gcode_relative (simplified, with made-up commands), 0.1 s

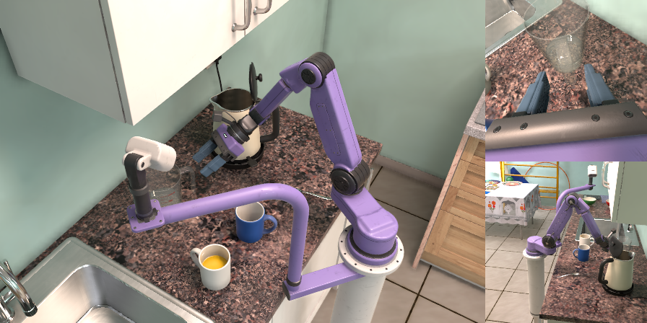R 375 340 1044, -6 82 -57, 100 7 0, 54. Camera -636 565 2039, 68 -23 -69, -33 -94 -1

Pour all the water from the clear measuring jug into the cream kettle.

G4 P0
